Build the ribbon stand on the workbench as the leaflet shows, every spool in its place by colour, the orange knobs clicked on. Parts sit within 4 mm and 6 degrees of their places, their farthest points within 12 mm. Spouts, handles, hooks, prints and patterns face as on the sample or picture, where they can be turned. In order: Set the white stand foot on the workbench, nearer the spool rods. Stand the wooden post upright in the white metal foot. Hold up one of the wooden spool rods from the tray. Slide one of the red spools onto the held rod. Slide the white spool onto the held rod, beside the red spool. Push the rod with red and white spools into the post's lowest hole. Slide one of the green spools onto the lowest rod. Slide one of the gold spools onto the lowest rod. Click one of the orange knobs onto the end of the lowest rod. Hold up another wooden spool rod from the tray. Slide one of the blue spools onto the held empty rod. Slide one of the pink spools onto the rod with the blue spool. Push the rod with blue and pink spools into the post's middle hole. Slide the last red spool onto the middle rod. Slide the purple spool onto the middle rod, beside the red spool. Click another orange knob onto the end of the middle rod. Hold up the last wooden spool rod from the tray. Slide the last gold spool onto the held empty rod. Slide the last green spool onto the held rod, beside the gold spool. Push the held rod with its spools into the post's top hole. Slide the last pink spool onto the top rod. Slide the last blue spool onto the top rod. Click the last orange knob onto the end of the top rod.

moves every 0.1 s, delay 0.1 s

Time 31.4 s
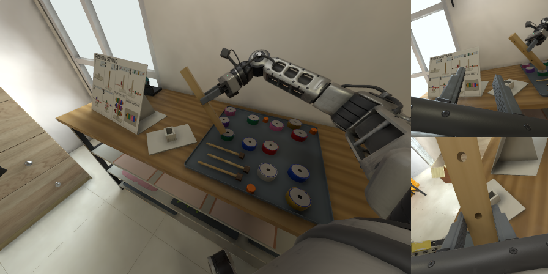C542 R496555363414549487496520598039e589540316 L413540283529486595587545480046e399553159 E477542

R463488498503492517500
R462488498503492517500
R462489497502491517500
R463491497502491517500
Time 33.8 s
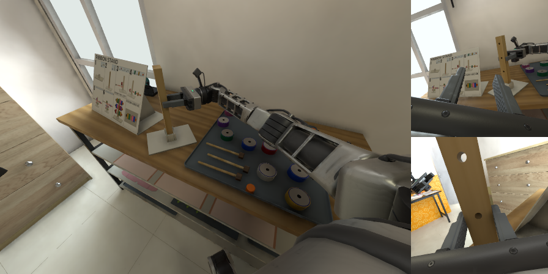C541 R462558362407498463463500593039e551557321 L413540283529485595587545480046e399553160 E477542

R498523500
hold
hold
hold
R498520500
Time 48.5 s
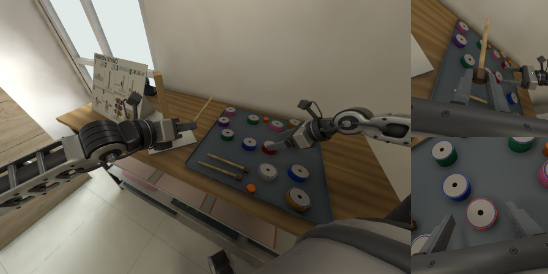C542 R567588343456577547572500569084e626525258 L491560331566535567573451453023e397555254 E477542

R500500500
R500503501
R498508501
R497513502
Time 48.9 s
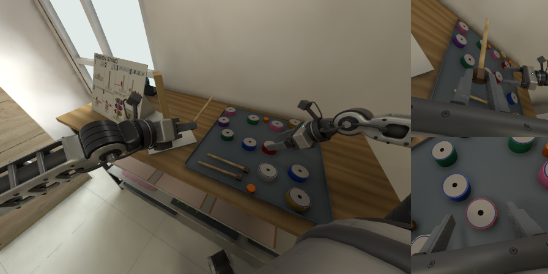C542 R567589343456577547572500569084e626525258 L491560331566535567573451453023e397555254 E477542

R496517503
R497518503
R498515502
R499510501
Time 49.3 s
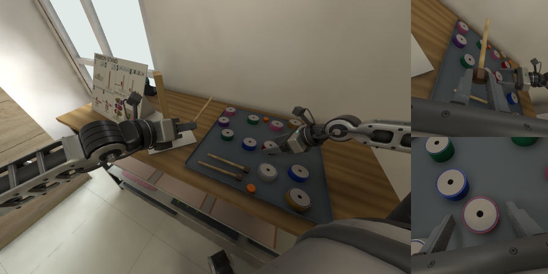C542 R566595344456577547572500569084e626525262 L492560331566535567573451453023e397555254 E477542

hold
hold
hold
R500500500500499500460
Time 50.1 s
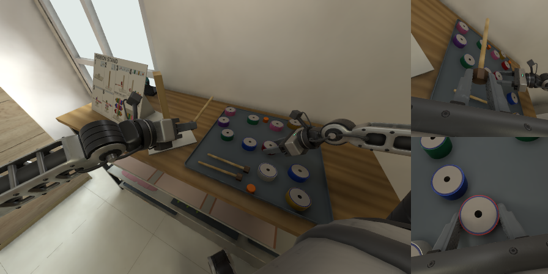C542 R565598345456577547572500569056e625526264 L492560331566535567573451453023e397555254 E477542

R500500500500500500490
hold
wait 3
R500490500e502503493
R499480500499500501500
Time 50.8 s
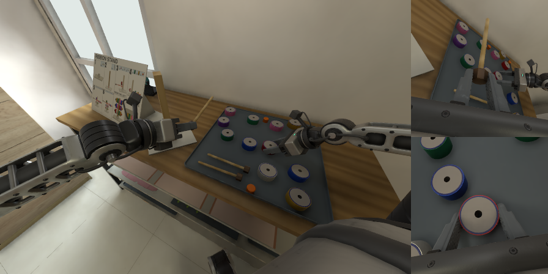C542 R565598345456577546572500569056e625526264 L491560331566535567573451453023e397555254 E477542

R495473502496500502500
R489474505493500503500
R482477510489500505500
R477482512485501507500
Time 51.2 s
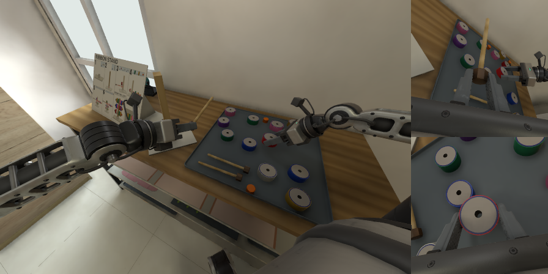C542 R561586347452579539572510569056e625527266 L491560331566535567573451453023e397555254 E477542

R474484513482501508500
R473484513482501509500
R473483513483500509500
R473483513483500508500
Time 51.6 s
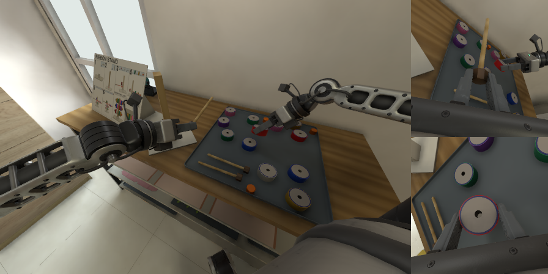C542 R550579352442580518570536562056e620529282 L491560331566535567573451453023e397555254 E477542

R473483513483501508500
R473483512483501508500
R474483513483501509500
R473483513482501509500
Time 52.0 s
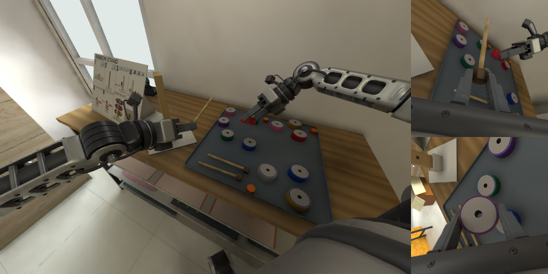C542 R540573357434575501565557551056e614530293 L491560331566535567573451453023e397555254 E477542

R473482514482500508500
R473481514483500508500
R474482513483501508500
R474482513483501508500
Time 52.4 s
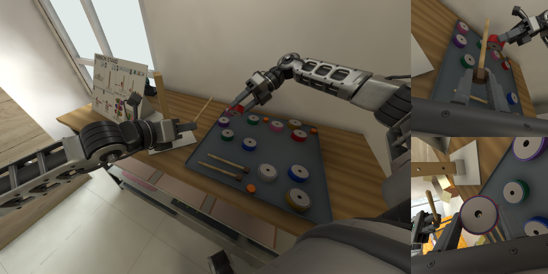C542 R527564364424562481556577530056e599531309 L492560331566535567573451453023e397555254 E477542

R474482514483501508500
R474482514483501509500
R475483512483501508500
R477484510485501507500
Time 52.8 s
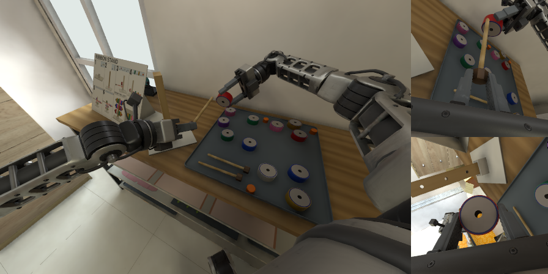C542 R516556369417546467546588508056e584532319 L492560331566535567573451453023e397555254 E477542

R481489504489500505500
R487494498494500503500
R494498497
R499500499499501501500
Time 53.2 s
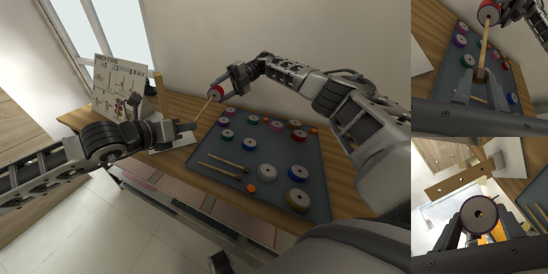C542 R510553370415538463542591498056e578533321 L492560331566535567573451453023e397555254 E477542

hold
hold
R499500498
R497501495501499499500
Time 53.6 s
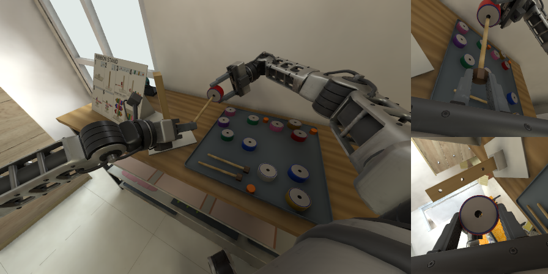C542 R509553369415537463541591497056e579533321 L492560331566535567573451453023e397555254 E477542

R495502491
R493503487
R491504482
R489504477e518498492
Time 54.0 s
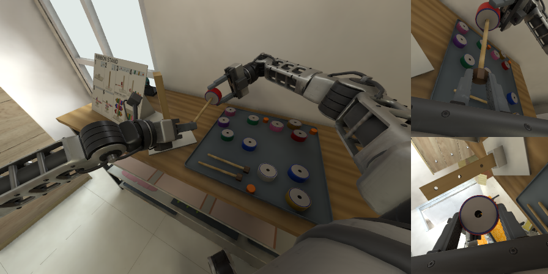C542 R506554364415538463542591498056e584534319 L491560331566535567573451453023e397555254 E477542

R486505472e520499489
R485506470
R485506469
R485506469
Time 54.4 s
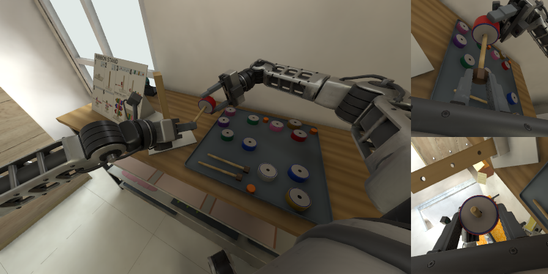C542 R500557351415538463542591498056e591534315 L491560331566535567573451453023e397555254 E477542

R485506469
R485506470
R487505475
R490504480
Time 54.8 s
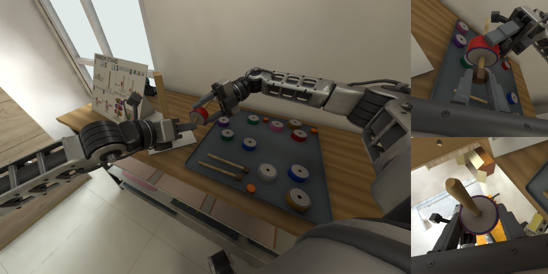C542 R494559339415538463542591498056e595535312 L491560331566535567573451453023e397555254 E477542

R495502489
hold
hold
R500500500500500500516
hold
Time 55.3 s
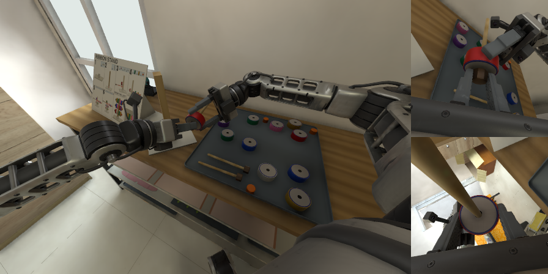C542 R493560336415538463542591498056e596535312 L491560331566535567573451453023e397555254 E477542

hold
hold
R502499501
R511495502
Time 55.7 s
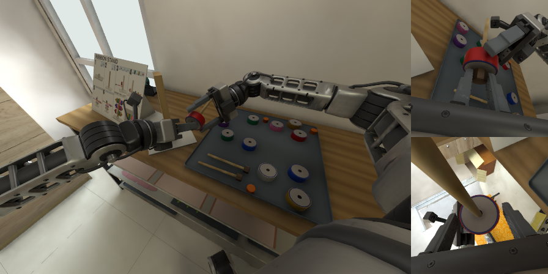C542 R493560336415538463542591498072e596535312 L492560331566535567573451453023e397555254 E477542

R522490503
R529488502503500500500
R531489500507500499512
R527494497512499498500
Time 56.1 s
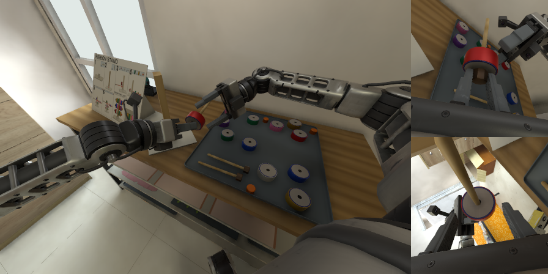C542 R501556337415539464542591499072e600534308 L492560331566535567573451453023e397555254 E477542

R523498494515499498500
R520501493517499498500
R520503492518499498500
R519505491518498498500
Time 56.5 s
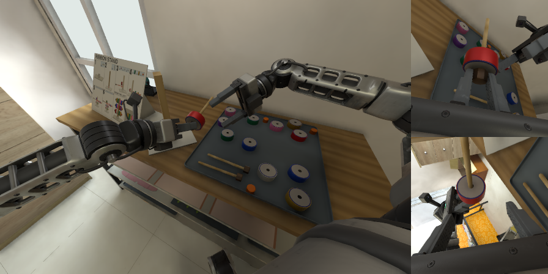C542 R511555335417548472544588518084e609531300 L492560331566535567573451453023e397555254 E477542

R520506491518497497500
R521508491518497497500
R521509490518497497500
R521510490518496497500
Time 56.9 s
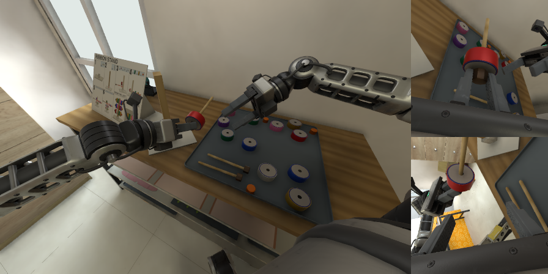C542 R521558331420558485546576546084e618529287 L491560331566535567573451453023e397555254 E477542

R521511490518496497500
R522513490517495497500
R522515490517495497500e512500471
R523517490517494497500
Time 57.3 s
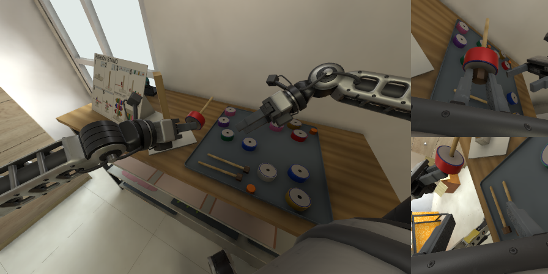C542 R529562327423563495546561565084e622528278 L491560331566535567573451453023e397555254 E477542

R523518489517494497500
R523520489517494497500
R522521490517494498500
R523522490517493498500
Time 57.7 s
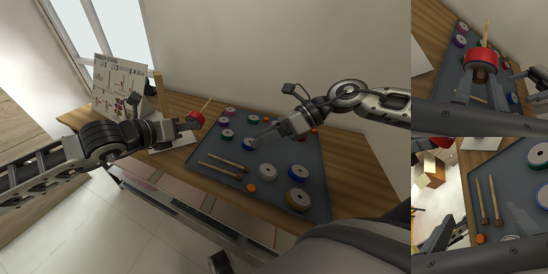C542 R539569322425566506542540581084e626527264 L491560331566535567573451453023e397555254 E477542

R523524489517493497500
R522526489517493497500
R521527489517493498500e500507470
R519524491514494499500
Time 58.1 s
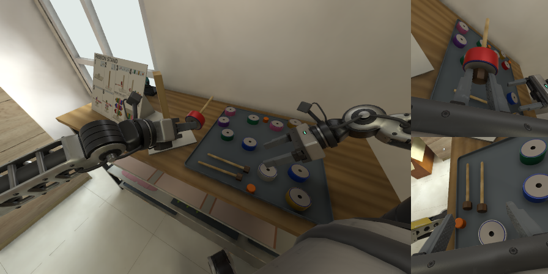C542 R550581317427566516533514593084e626527247 L492560331566535567573451453023e397555254 E477542

R515519493511496499500
R508511496506497499500 L500500500
hold
hold
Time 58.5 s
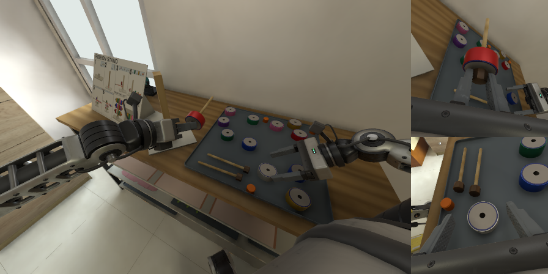C542 R555588315426564521528500596084e626530242 L491560331566535567573451453023e397555254 E477542

hold
R499505501
R498511501
R496516502
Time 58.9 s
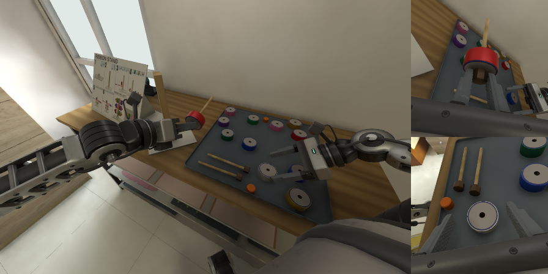C542 R555590315426564521528500596084e626530243 L492560331566535567573451453023e397555254 E477542

R496518502
R496516502
R497513501
hold
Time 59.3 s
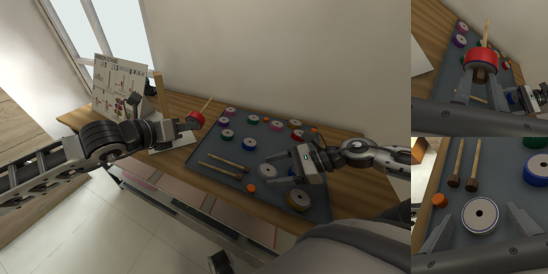C542 R553596316426564521528501596084e626531247 L492560331566535567573451453023e397555254 E477542

R500502500
hold
R500500500501500500460
R500500500500500500460
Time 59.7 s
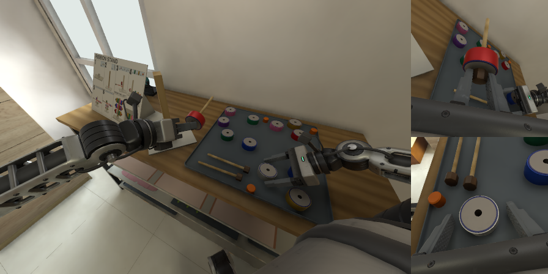C542 R553598316426564521528500596078e626531248 L492560331566535567573451453023e397555254 E477542

R500500500500500500460
R500500500500500500490
R500500500500500500490
R500500500500500500490
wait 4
R500490500
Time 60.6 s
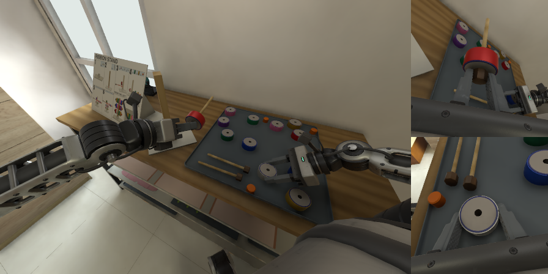C542 R553598316426564521528500596056e626531248 L492560331566535567573451453023e397555254 E477542

R499478501499500500500e500497492
R496469505496500501500e500498497 Le500500500
R491463511493500503500
R486460518489500506500
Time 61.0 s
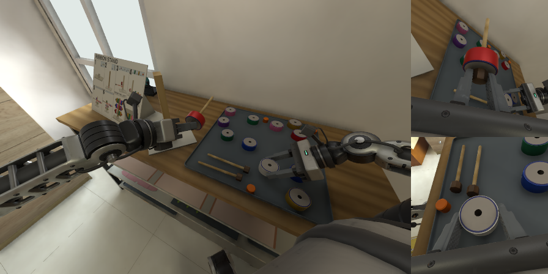C542 R552588317426564519528504596056e626530248 L492560331566535567573451453023e397555254 E477542

R482460523485501508500
R480463526483501509500
R479466527482501509500
R479468527483501509500
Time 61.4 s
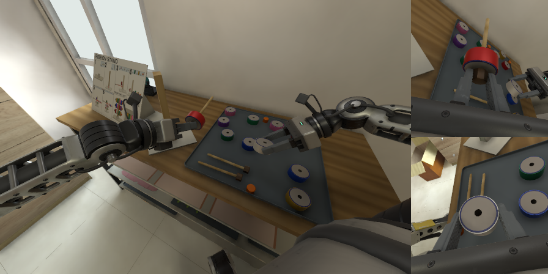C542 R545573326420559507527525593056e626530260 L492560331566535567573451453023e397555254 E477542

R479471527483501508500
R479474526483501508500
R479477527483501509500
R480480527482501509500
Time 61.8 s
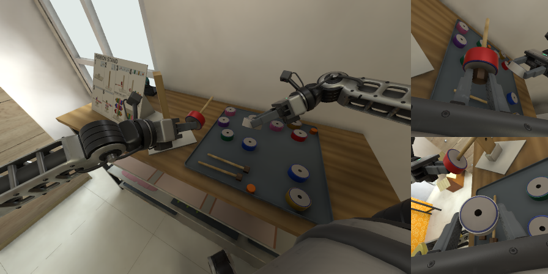C542 R536560337413549494523551583056e621529279 L492560331566535567573451453023e397555254 E477542

R480483527482500508500
R480486527483500508500
R480488528483501509500
R480491528483502509500e475500531 Le500500500
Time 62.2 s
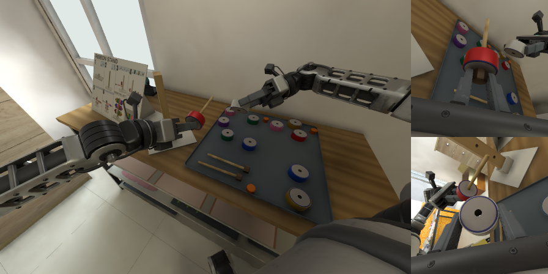C542 R527553349408535483516574566056e613529295 L492560331566535567573451453023e397555254 E477542

R480494528483501508500
R480496529483501508500
R480500528482501508500
R481503526483501508500
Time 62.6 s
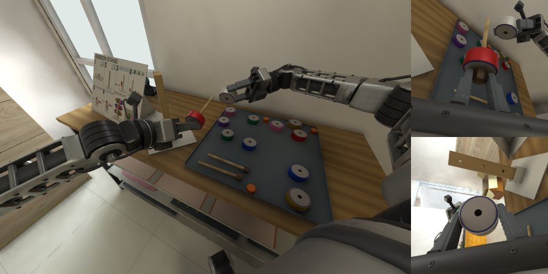C542 R519550361404518477506590544056e601531308 L492560331566535567573451453023e397555254 E477542

R482505522485501507500
R485505512489501505500
R490504503494501503500
R495502500
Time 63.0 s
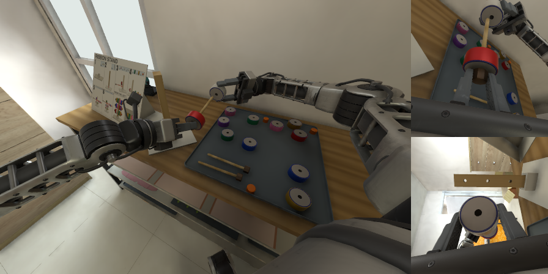C542 R511551370403503476497597523056e588536316 L492560331566535567573451453023e397555254 E477542

hold
R500500500500500500500
hold
R500500499
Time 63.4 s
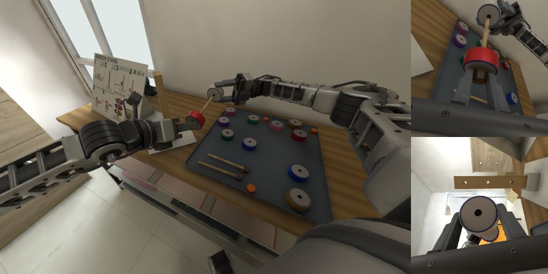C542 R510552370403501476496598522056e588536317 L492560331566535567573451453023e397555254 E477542

R499501497
R497502495
R495502491
R493503487
